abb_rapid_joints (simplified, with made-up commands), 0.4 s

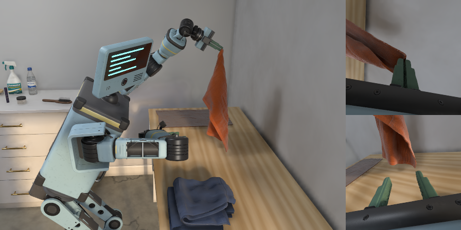R joints 122 13 -110 131 -2 -89 105, 464 68 988, 87 46 -16, 47 -88 2, 52. L joints 153 21 -66 54 -118 86 -61, 683 224 1412, 86 0 -50, 50 0 86, 3. Torso joints 375. Base. Camera 245 -1520 1772, 10 92 -38, 99 -11 1
T_ROB_R: MoveAbsJ [122.4,12.6,-110.0,131.0,-1.5,-89.0,105.5], v10, fine, tool0;
T_ROB_R: g_MoveTo 51.6;
T_ROB_L: MoveAbsJ [152.6,21.2,-66.0,54.1,-117.7,86.0,-61.4], v10, fine, tool0;
T_ROB_L: g_MoveTo 2.8;
Set_torso [375.4];
Set_base [0.0,0.0,0.0];

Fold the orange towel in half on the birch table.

T_ROB_L: MoveAbsJ [152.6,21.3,-66.0,54.1,-117.7,86.0,-61.3], v10, fine, tool0;
T_ROB_L: g_MoveTo 2.5;
Set_base [-0.1,-0.1,0.0];
